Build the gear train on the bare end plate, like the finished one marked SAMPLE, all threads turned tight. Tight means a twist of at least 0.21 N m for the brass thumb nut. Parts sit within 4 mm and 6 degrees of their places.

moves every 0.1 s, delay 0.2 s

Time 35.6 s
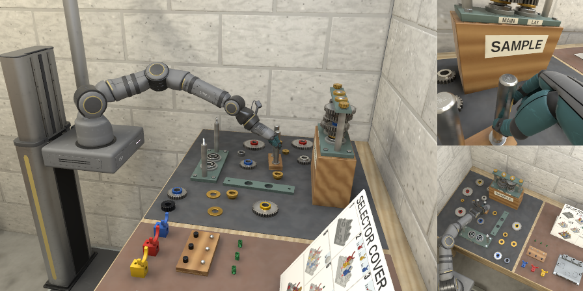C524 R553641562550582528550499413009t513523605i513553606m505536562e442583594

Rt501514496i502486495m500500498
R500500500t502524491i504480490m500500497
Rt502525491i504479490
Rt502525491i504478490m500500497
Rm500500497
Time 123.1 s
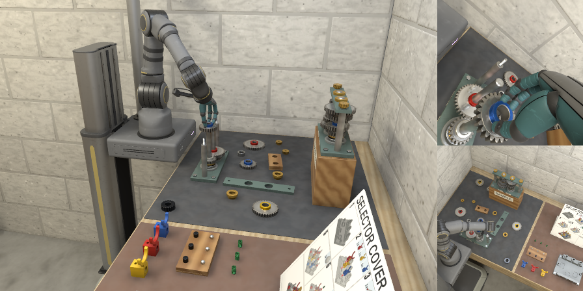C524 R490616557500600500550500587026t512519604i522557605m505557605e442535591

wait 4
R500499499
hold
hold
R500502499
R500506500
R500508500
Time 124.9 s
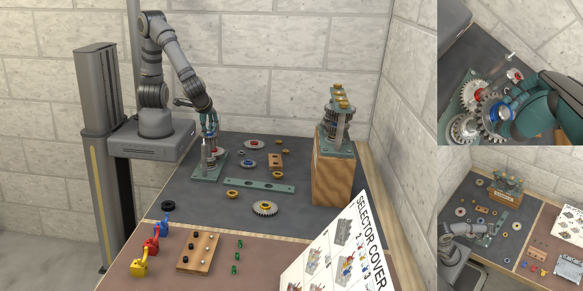C524 R490627557500600501550499587026t514519605i519558605m505557605e441536581

R501528500
R500517500
R500508500
hold
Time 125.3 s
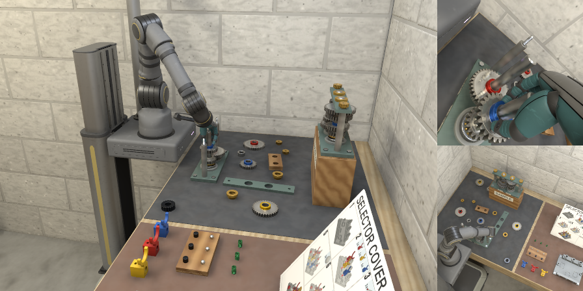C524 R490639557500600501550499587026t514519605i519558605m505557605e439538571

Rt502536484
hold
hold
R500500499t501520495i499489497m500491497
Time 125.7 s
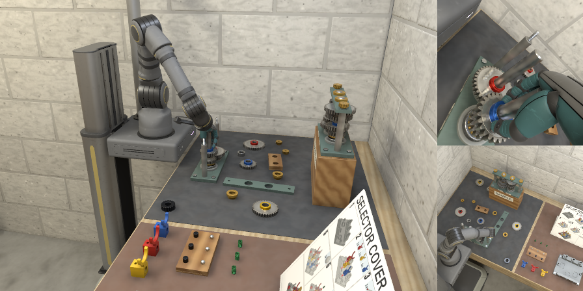C524 R490640557500600500550500587026t514519605i519558605m505557605e439538571

Rt501500500i500500501m500499500
Rt501499500i500501500m500501500
Rt501499500i500502500m500501500
Rt500499499i500502499m500502499
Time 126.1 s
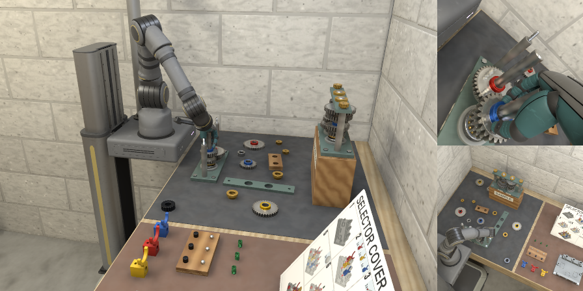C524 R490640557500600500550500587029t513517605i519559606m504558606e439539570

Rt500495500i500505500m500505500
Ri500506500m500506500
Rt499497500i501504500m501505500
hold
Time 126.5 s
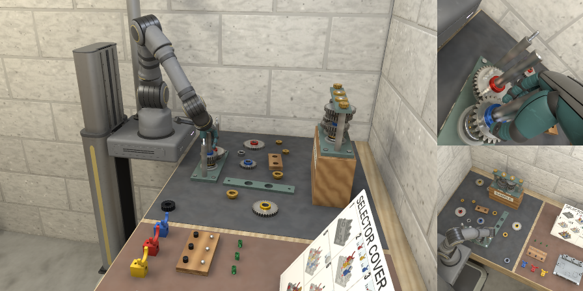C524 R490640557500600500550500587034t514515604i519562605m505561605e439538571

hold
R501495500
R501484500
R501470500
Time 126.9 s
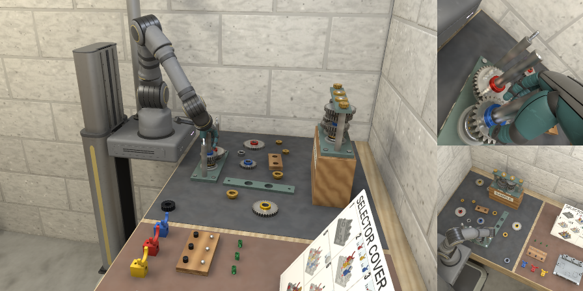C524 R490639557500600500550500587040t513513604i520565605m505565605e439538571

R500457500
R500454500
R500458500
R501470500
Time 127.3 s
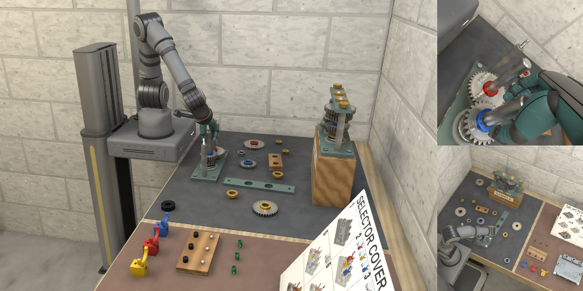C524 R490630557500600500550500587040t513513604i520565605m505565605e441535583

R501482499
hold
hold
hold
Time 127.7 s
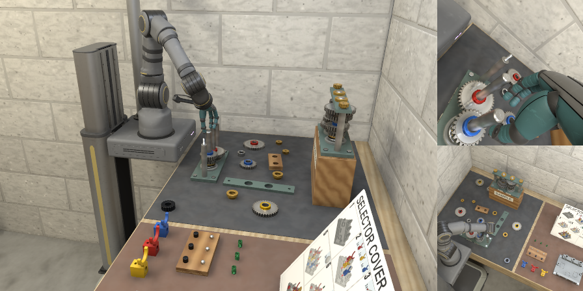C524 R490620557500600500550500587040t513513604i520565605m505565605e442535589

hold
Rt504502500i500503500
Rt524513499i501516499m500511502
Rt541532489i502535492m500533500
R500500500t542549474i502548479m499551490
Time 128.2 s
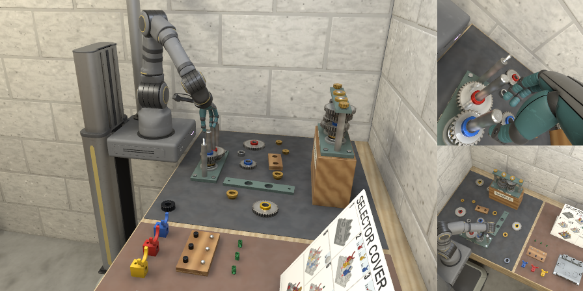C524 R490620557500600500550500587040t518515605i520569605m506567606e442535589

Rt521558463i501540478m498550480
Rt497549465i500520486m498533480
Rt487530478i500507493
Rt490512493i500500499m500505496
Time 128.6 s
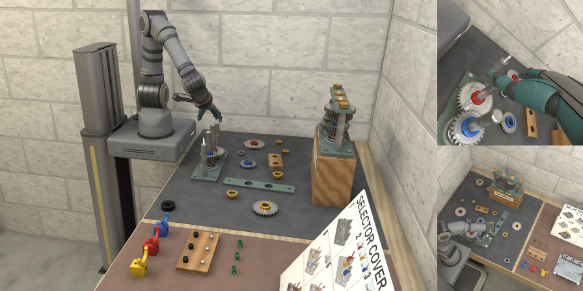C524 R490620557500600500550500587034t561573571i522617585m504622592e442535589

Rt496499504i501495505m500485511
Rt493491511i502488510m500437517
Rt485486514i502478516m501410487
Rt478485511m501424458
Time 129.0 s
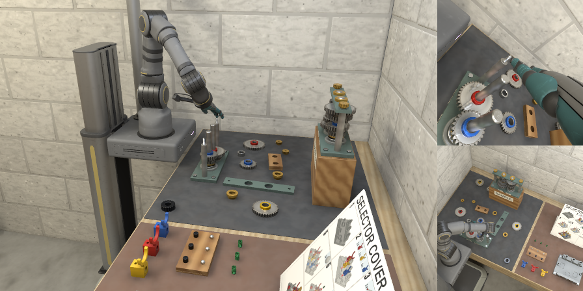C524 R490620557500600500550500587009t548579571i523610591m504591605e442535589

Rt481490506m501462453
Ri500494503
Rt493494501i500497501
Rt496495497i500497501m500500495
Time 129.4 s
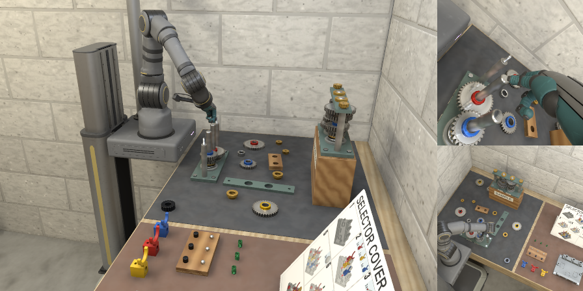C524 R490620557500600500550500587000t532573582i524595601m505533559e442535589

R505499501500501500500m500501496
R512497503501503499500t499495500
R526499507501507499500t499496500
R540503511502510498500
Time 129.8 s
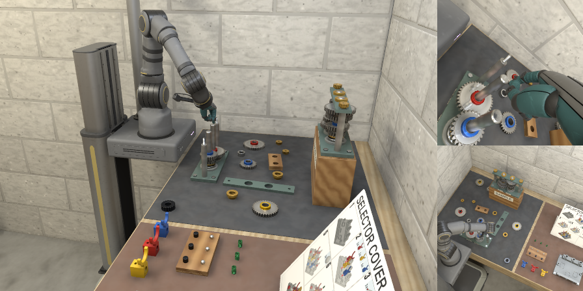C524 R492619557501600501552499586000t528568579i524592602m505534554e442535589

R553509515503513498500
R560513517503515497500
R564516518504517497500
R565518519503517496500e507511456
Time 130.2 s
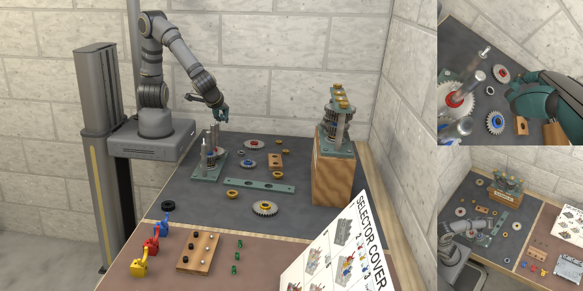C524 R506622561502600503562496579000t527565579i524592602m505534554e442536582

R565519519503518496500
R565519519503518496500
R565519519503518496500
R565520520503517495500
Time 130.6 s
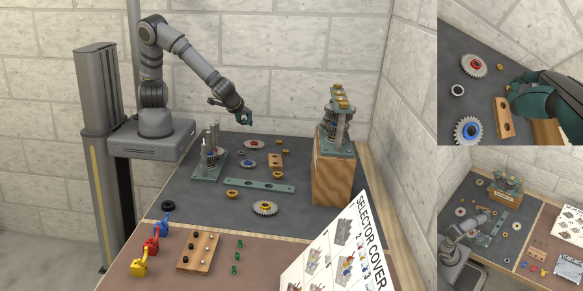C524 R530629568507600506577491563000t527565579i524592602m505534554e446540568

R564521520502517495500
R564521520502517495500
R564521520502517495500
R564521519502517495500
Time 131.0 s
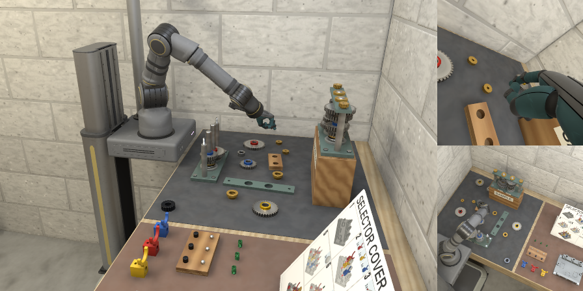C524 R551635575513599507587485547000t527565579i524592602m505534554e458547560

R564521519501517495500
R564521519501518495500
R564521520501518495500
R564521520501518495500
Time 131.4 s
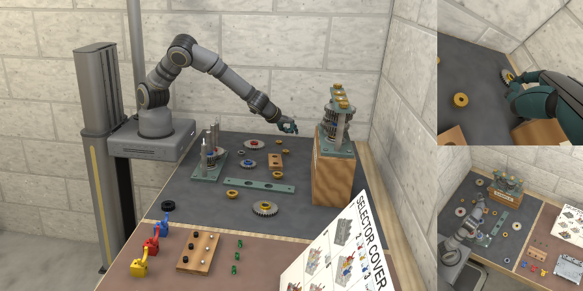C524 R570641580518598506593481531000t527565579i524592602m505534554e474556561

R564521520500517495500
R563520519500517495500
R557518517500515495500
R547514515499513496500
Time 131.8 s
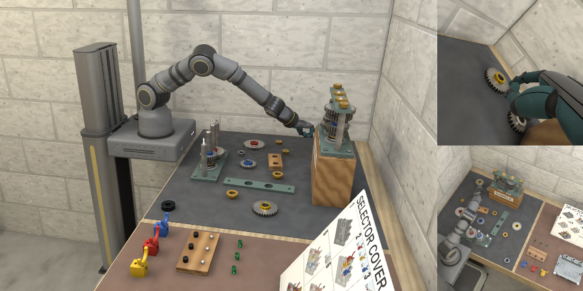C524 R591649586523597504596477512000t527565579i524592602m505534554e490566574

R534508512499509496500
R520502508
hold
hold
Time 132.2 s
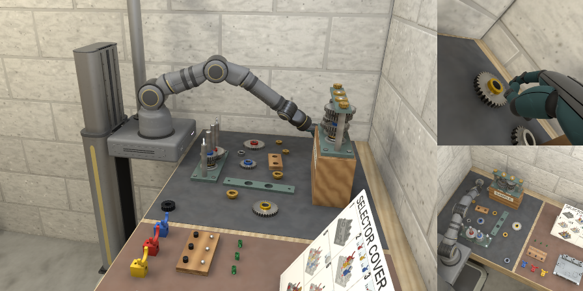C524 R604653590527596501596473500000t527565579i524592602m505534554e498576590

hold
R500499500
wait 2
R505509501
R509519503
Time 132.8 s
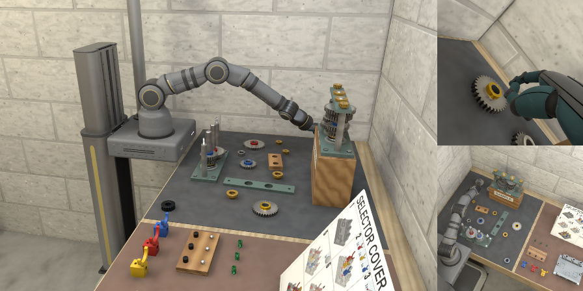C524 R605652590528596500596472500000t527565579i524592602m505534554e498577590

R511528505
R508531504
R500525501
R491516498
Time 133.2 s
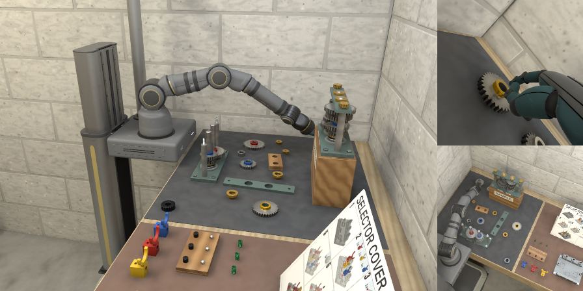C524 R608661592527596500596473500000t527565579i524592602m505534554e500585592

R483507497500500500500
R478502498
R475500498i499496502e489483463
R473499498i499493503
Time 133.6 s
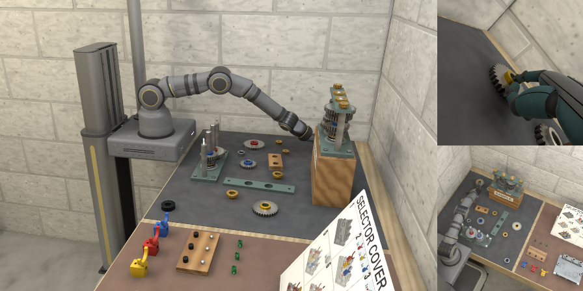C524 R603664591528596500596472500000t527565579i525598599m505534554e500584585

R472499498
R472498498i499490504
R472499498i499490504
R472499497500499500500i499489504
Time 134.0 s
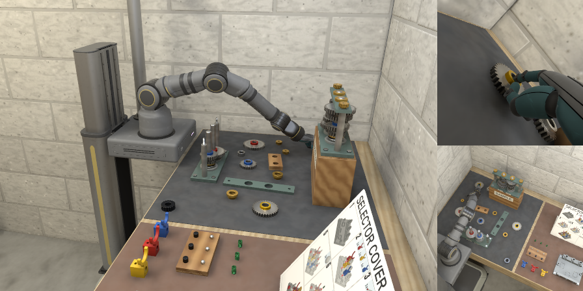C524 R595664590528596500596472500000t527565579i525597600m505534554e496579574

R472500498
R473500498
R475500498i499491503
R479498498i499491503
